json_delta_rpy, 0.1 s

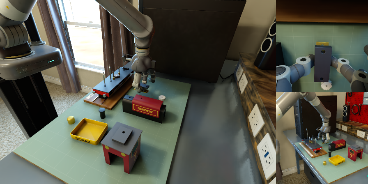R 616 275 67, -2 2 -100, -12 99 2, 20, tips 0 -23 175, 30 95 176, 0 20 177, -30 94 176. Base. Camera 938 -273 456, -44 71 -55, 84 54 2

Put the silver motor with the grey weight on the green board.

{"arm": {"position": {"x": 0.6, "y": -0.1, "z": -6.5}, "grip": 0.03}}
